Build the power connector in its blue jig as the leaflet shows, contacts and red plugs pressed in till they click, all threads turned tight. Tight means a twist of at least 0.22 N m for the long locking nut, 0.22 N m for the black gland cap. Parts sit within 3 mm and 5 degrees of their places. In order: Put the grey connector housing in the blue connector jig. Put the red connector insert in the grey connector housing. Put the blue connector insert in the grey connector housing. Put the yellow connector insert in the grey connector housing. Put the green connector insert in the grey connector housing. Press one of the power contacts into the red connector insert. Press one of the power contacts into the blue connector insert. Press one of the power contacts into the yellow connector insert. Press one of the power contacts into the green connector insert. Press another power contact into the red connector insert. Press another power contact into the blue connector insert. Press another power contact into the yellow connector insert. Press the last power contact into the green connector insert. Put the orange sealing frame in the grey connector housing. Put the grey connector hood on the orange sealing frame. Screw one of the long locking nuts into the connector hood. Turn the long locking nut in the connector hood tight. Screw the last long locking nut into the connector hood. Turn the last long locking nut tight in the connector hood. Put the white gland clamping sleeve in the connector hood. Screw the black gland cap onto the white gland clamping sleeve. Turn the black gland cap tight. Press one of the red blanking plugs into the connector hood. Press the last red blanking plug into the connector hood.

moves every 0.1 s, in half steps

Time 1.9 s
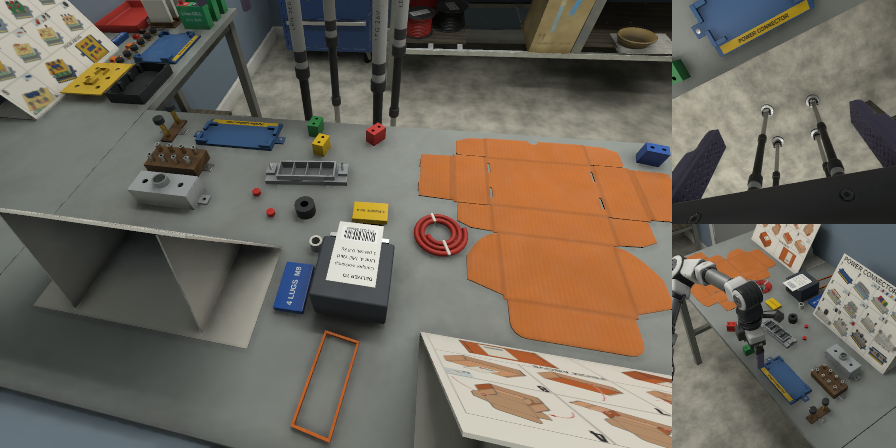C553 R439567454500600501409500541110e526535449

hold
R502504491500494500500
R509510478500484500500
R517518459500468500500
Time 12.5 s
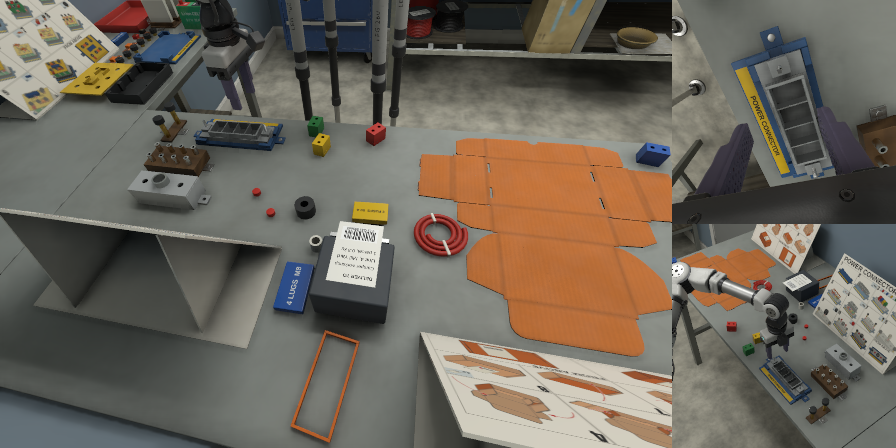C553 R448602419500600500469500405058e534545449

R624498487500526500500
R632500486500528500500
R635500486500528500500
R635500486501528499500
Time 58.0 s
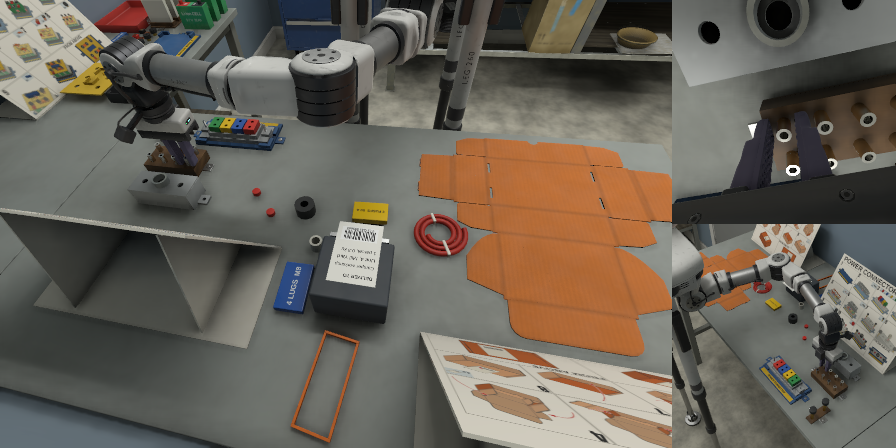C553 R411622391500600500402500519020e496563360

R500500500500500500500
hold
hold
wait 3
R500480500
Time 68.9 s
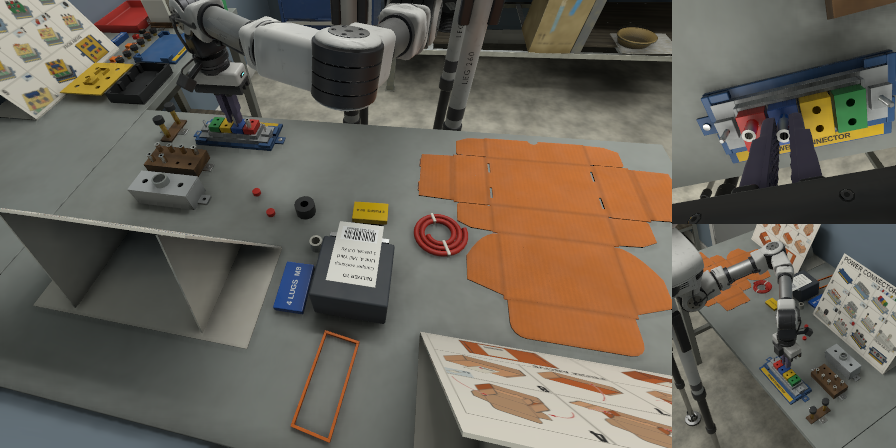C553 R436614417500600500402500521011e505555358

R500526500
R500532500
R499528501
R500530500
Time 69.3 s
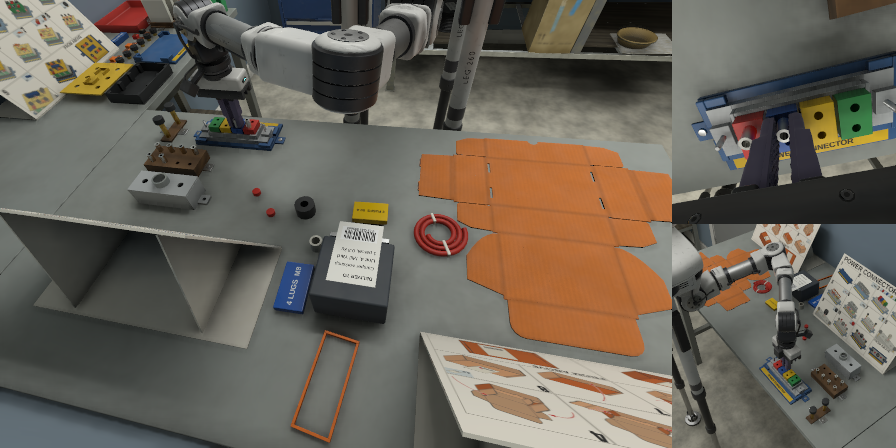C553 R436617417500600500402500521011e504556357

R500526500
R500518500
R500508500
R500500500
R500492500
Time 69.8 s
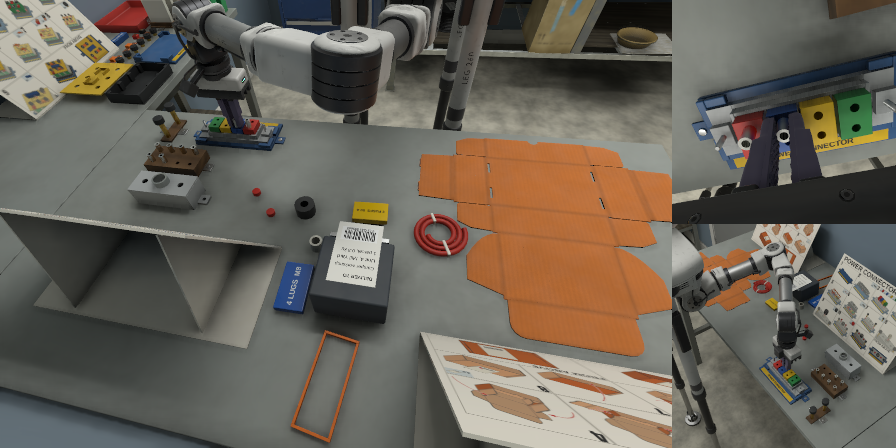C553 R436617417500600500402500521011e504556358

hold
hold
R500498500
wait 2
R500504500
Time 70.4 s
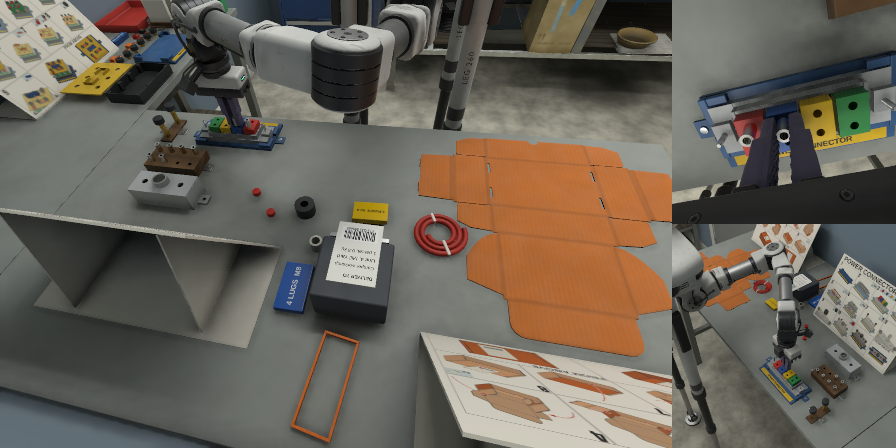C553 R436616417500600500402500521011e505556358

R500506500500500500510
R500506500
hold
hold
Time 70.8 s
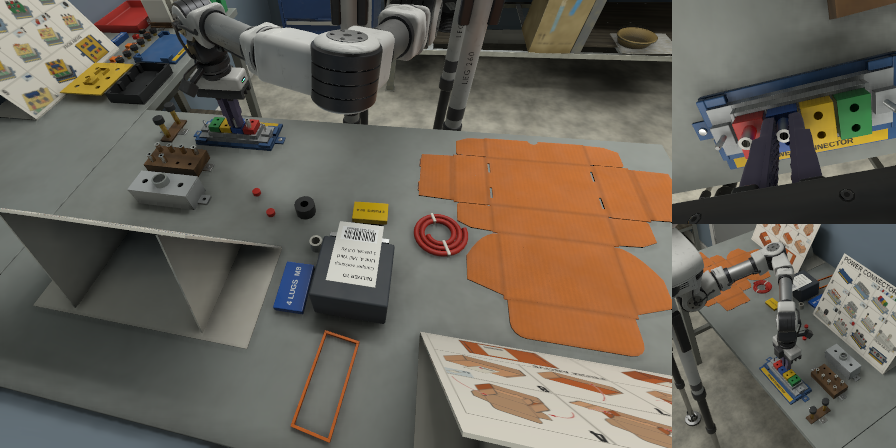C553 R436617417500600500402500521011e504556358

hold
hold
R500498500
R500484500
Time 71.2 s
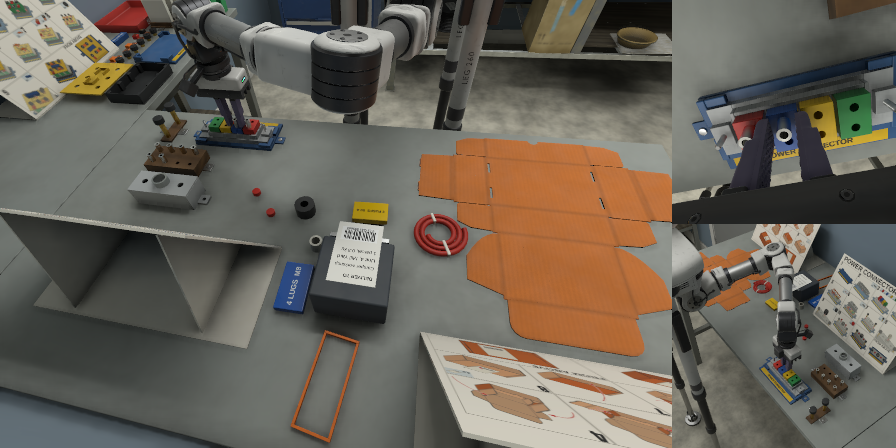C553 R436617417500600500402500521021e505556358

R499468499
R491466495
R480476490
R459488480
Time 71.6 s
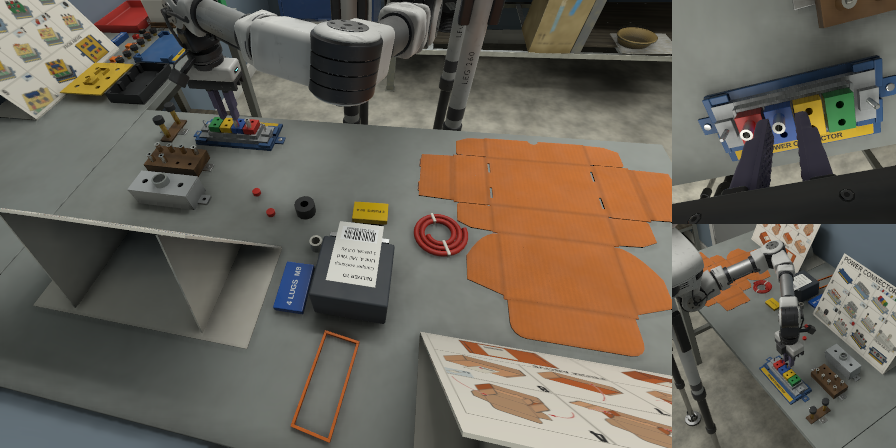C553 R433611415500600500402500521021e504553358

R438496467
R412500454
R393502443
R384502441
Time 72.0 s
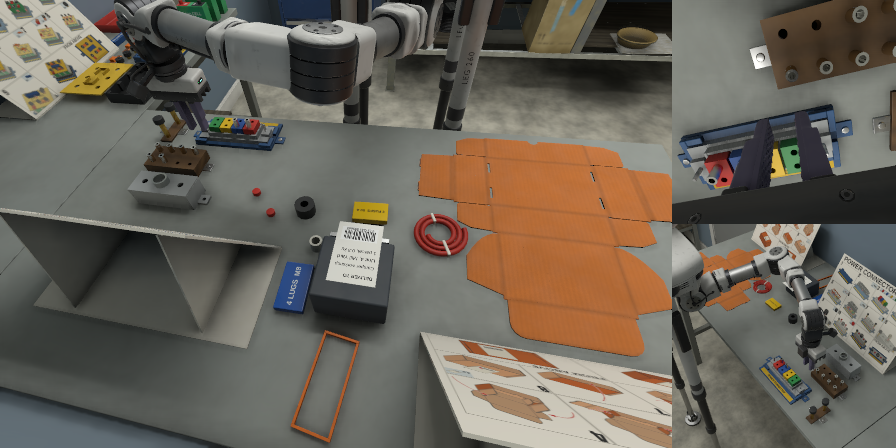C553 R415610405500600500402500521021e497555362

R390502443
R408504450
R428512461
R449532473499498501500
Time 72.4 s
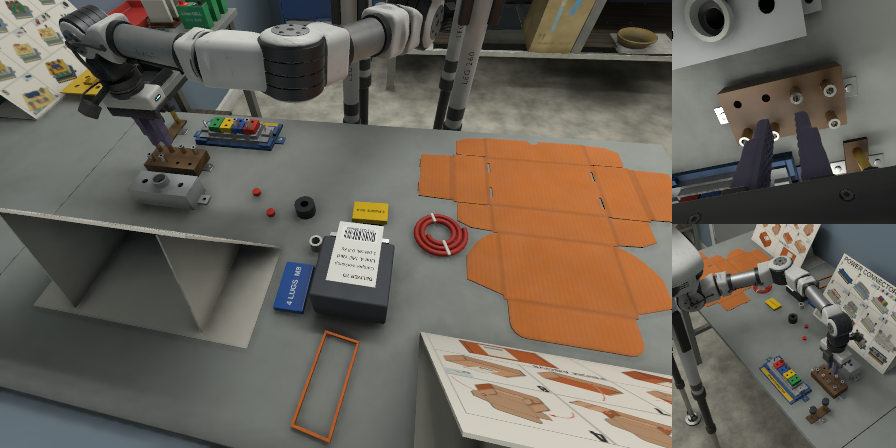C553 R398612395500600500402500521021e486558369

R468550485
R485552492
R496542496500500500479
R500522500
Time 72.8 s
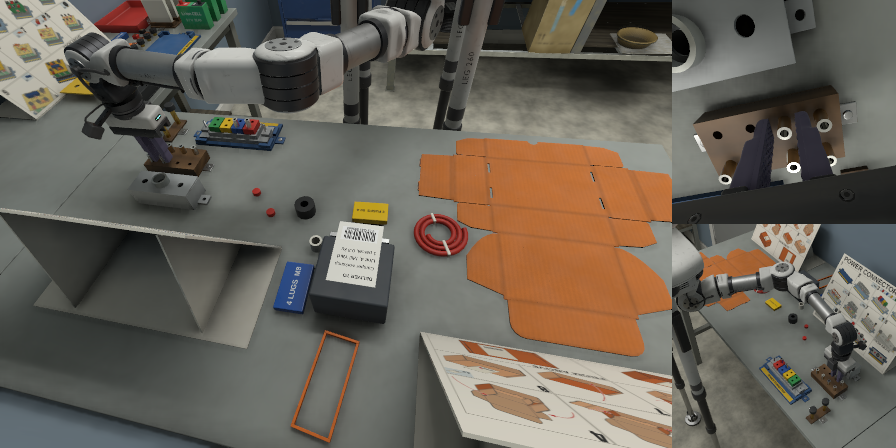C553 R395621394500600500402500520021e483563370

hold
R500502500
hold
hold
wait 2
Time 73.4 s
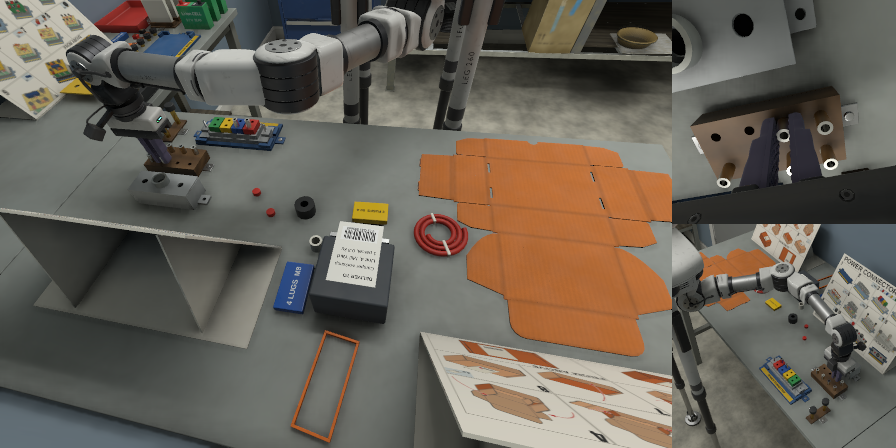C553 R395622394500600500402500520011e483563370

R500480500
R500458500
R501434501
R504426504
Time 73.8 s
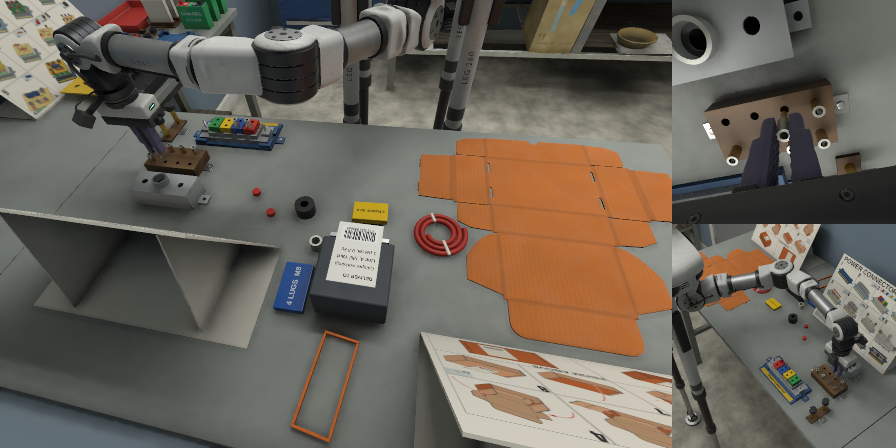C553 R396612394500600500402500520011e483560371

R519434514
R537450525
R558474538
R572490548
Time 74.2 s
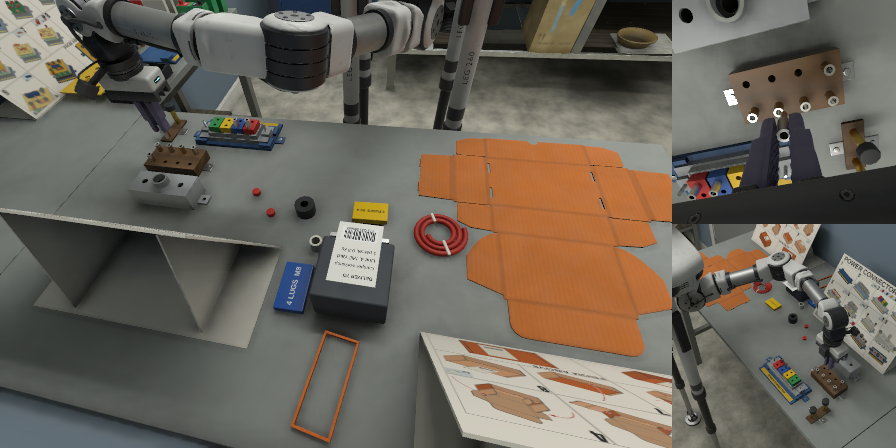C553 R404604400500600500402500520011e487553369

R589498563500502500500
R601500570
R598500568
R580502555
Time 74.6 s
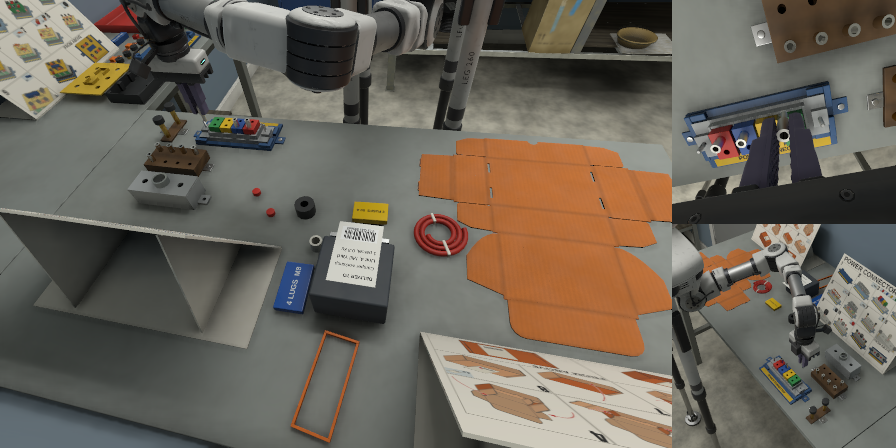C553 R422604414500600499402500521011e496551363

R555506538
R534514525
R516524512
R506530505
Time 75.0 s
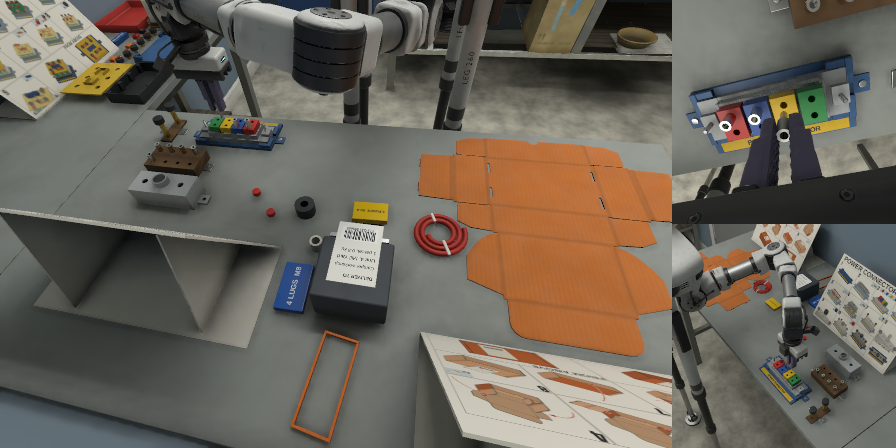C553 R429607418500600500402500521011e499551362

R501520501
R500508500
hold
hold
R500510500
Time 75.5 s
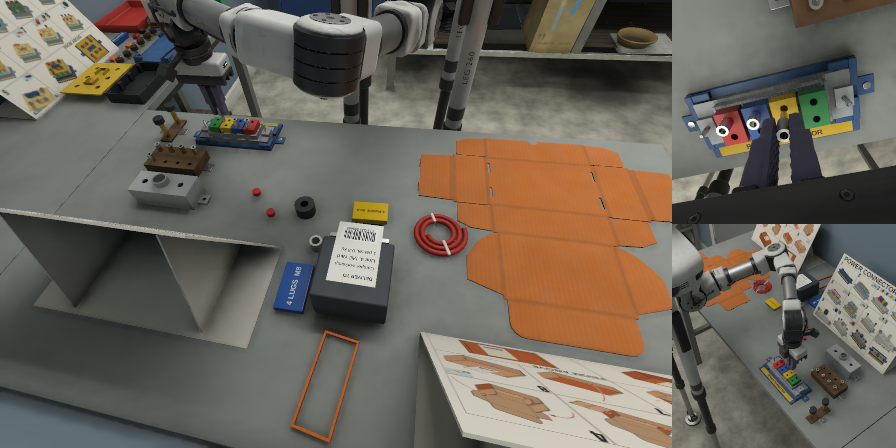C553 R429609418500600500402500521011e499552361

R500520500
R500524500
R500520500
R499512501
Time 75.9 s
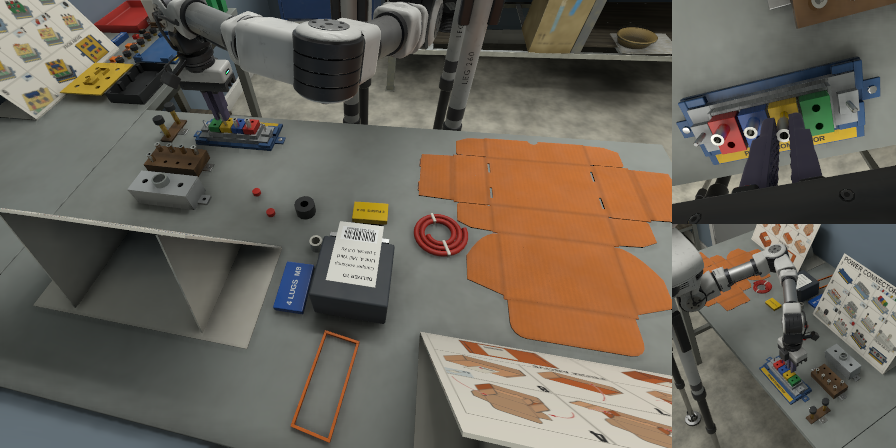C553 R429613418500600500402500521011e499554361

hold
R500500500
hold
R500502500
R500514500
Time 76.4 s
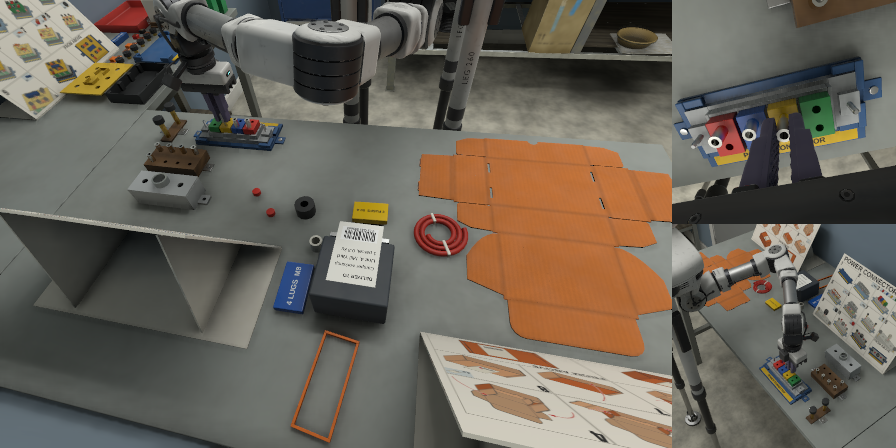C553 R429614418500600500402500521011e498554361

R500526500
R500532500
R500528500
R500528500
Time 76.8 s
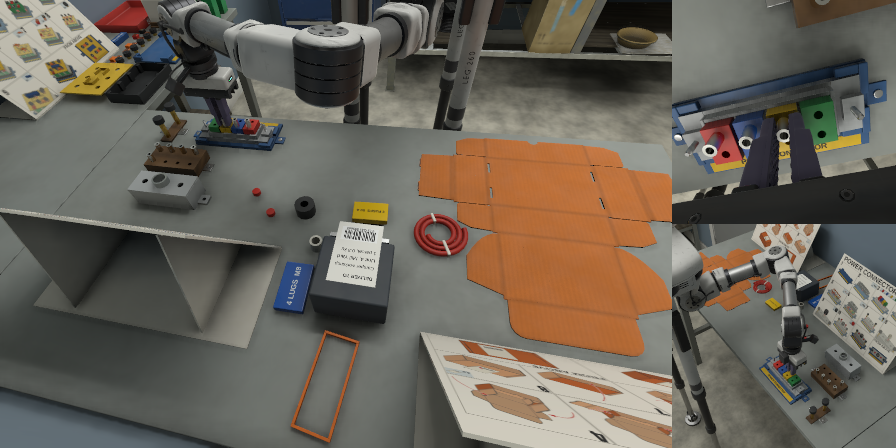C553 R429617418500600499402500521011e498556361

hold
R500516500
R500506500
R500498500
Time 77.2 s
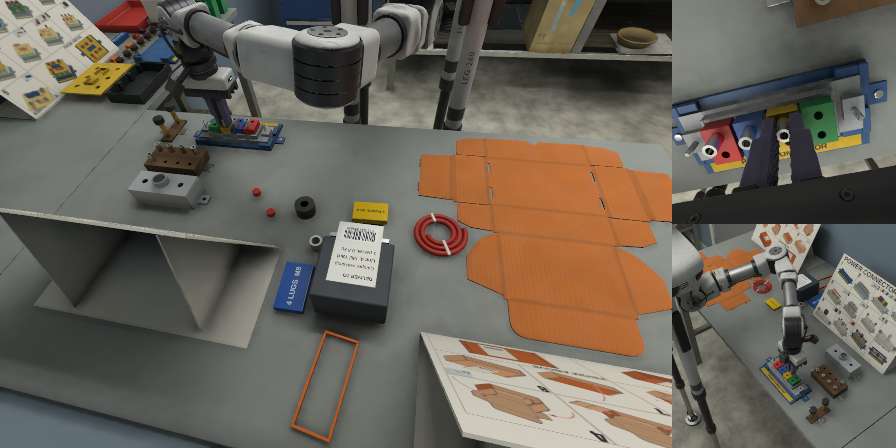C553 R429617418500600500402500521011e498556361

R500492500
R500490500
hold
hold
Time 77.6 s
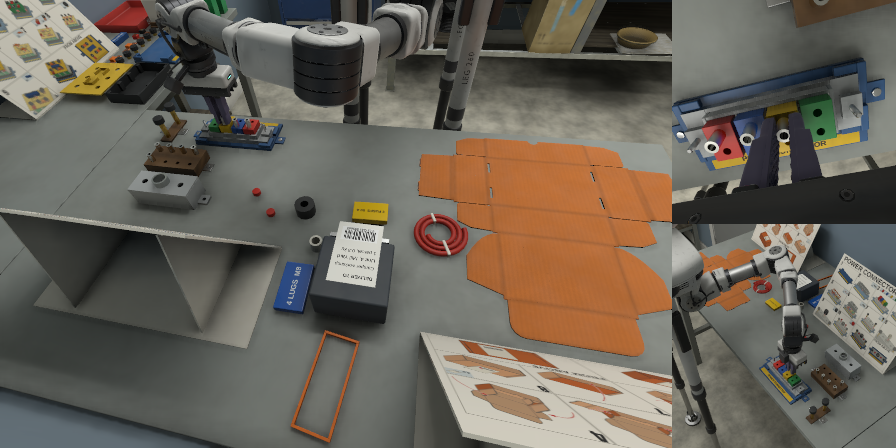C553 R429616418500600500402500521011e498555361

hold
R500504500
R500508500500500500510
hold
hold
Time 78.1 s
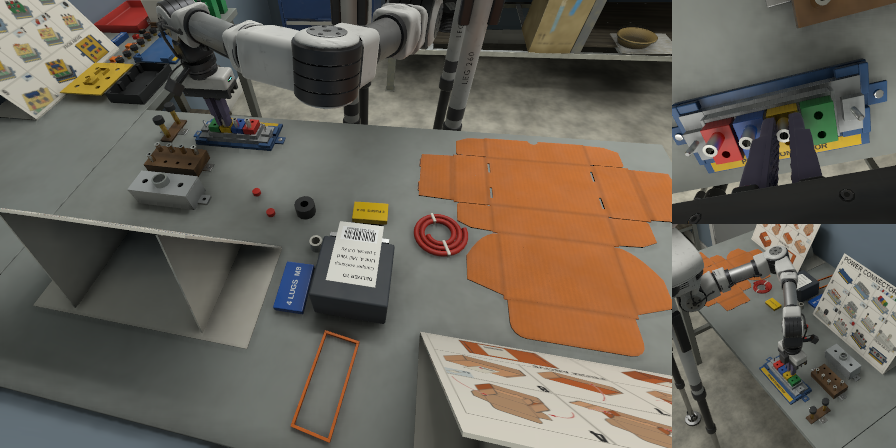C553 R429617418500600500402500521013e498556361

hold
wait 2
R500498500
R500482500
R499468499
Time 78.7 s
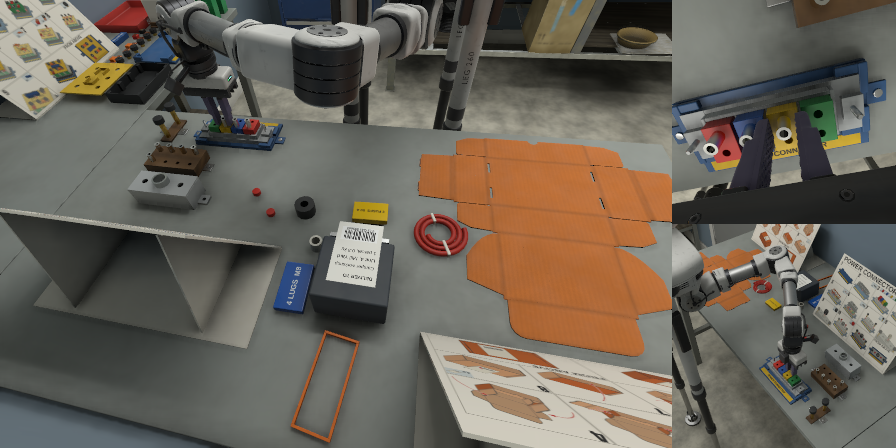C553 R429616418500600500402500521021e498555361

R491466495
R481478488
R459488480
R437496468
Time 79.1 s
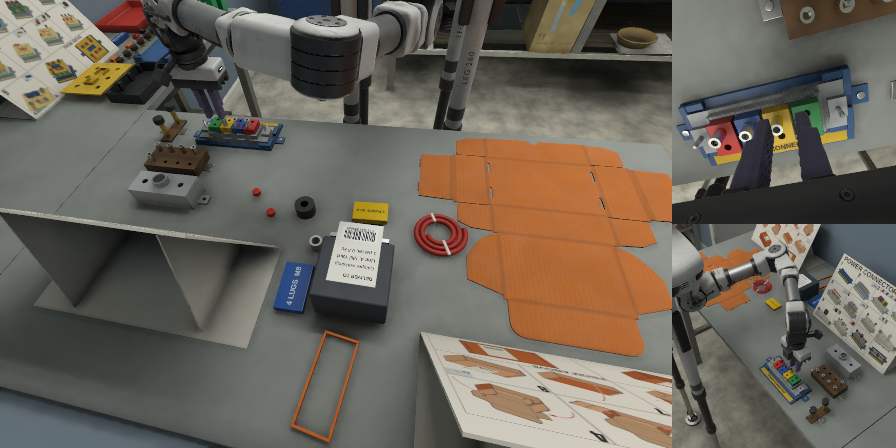C553 R424610416500600500402500521021e497553362

R409500455
R392502444
R384502441
R390502443
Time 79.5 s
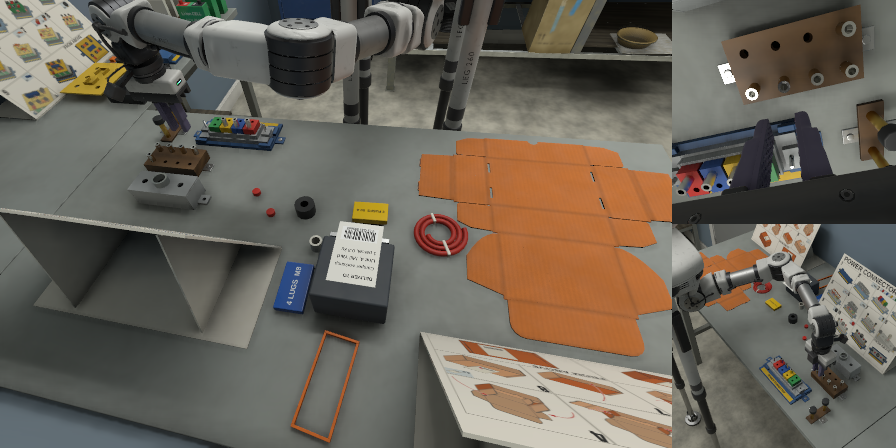C553 R405610405501600500402501521021e487556368

R406506452
R425514461
R449534473
R468550482
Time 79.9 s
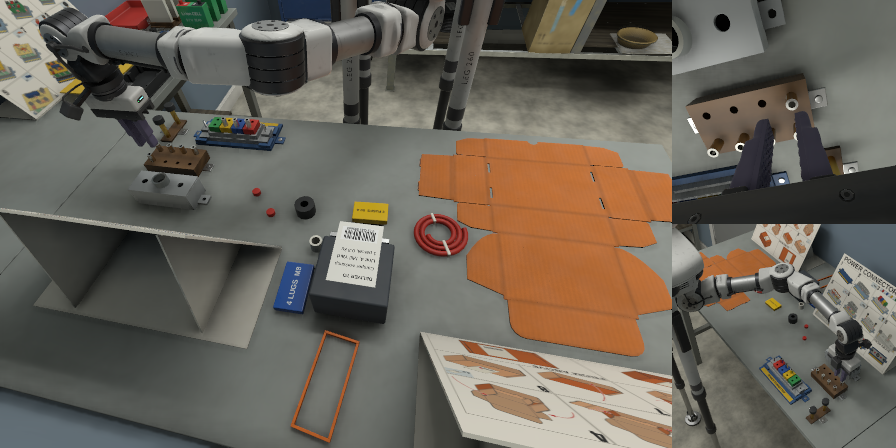C553 R389613396501600500402501521021e477559376

R484552494
R494544498500500500479
R500526500
R500510500
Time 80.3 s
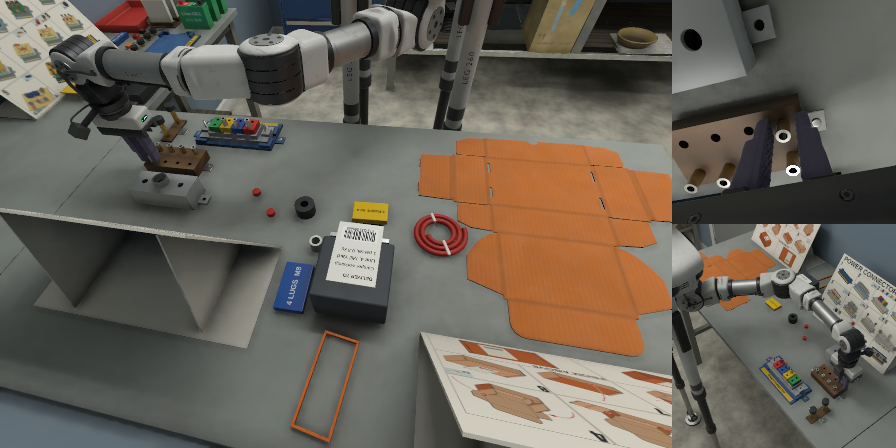C553 R387622395501600500402501521021e476564377

hold
hold
hold
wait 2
R500478500
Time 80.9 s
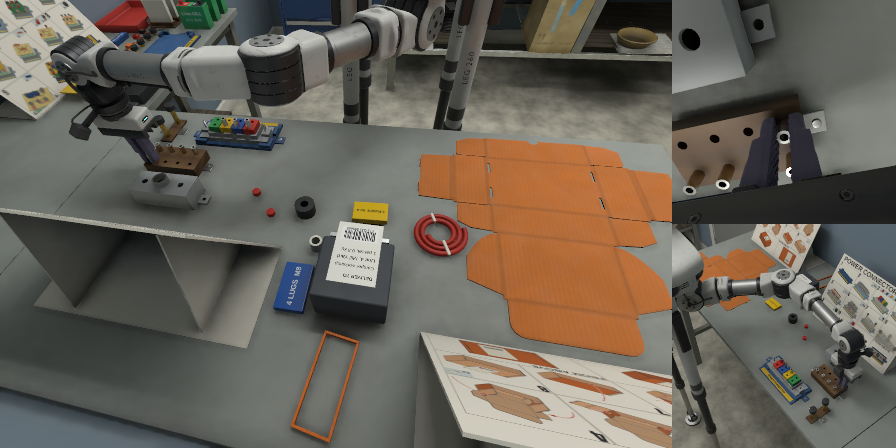C553 R387622395500600500402500521011e476564376

R500456500
R501436501
R506430502
R519436512
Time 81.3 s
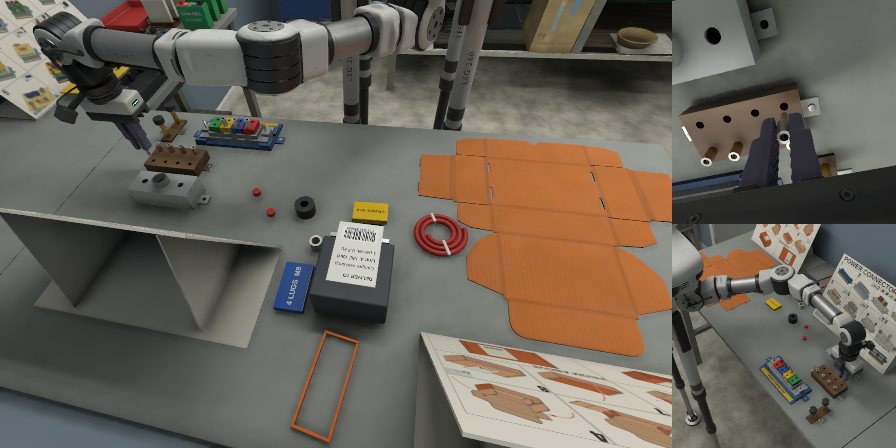C553 R388611396500600500402500521011e476558377

R537450525
R556474539
R572490548
R592500562500500500500
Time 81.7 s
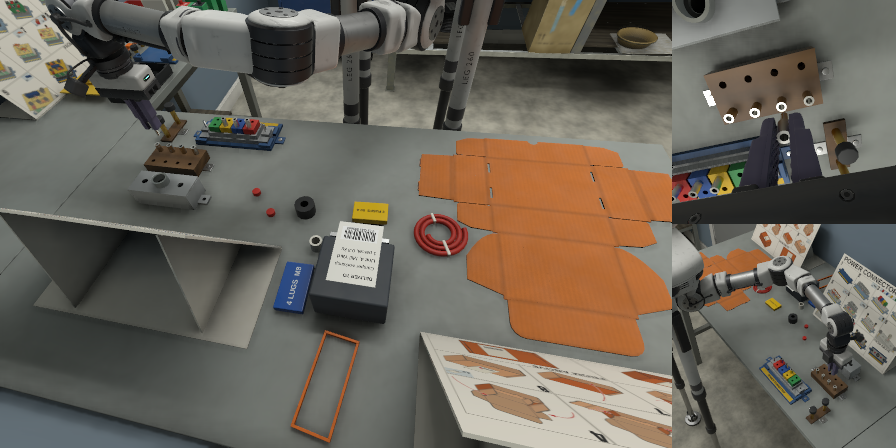C553 R398604403500600500402500521011e483553372

R604500570
R599498566
R581500556
R556508539
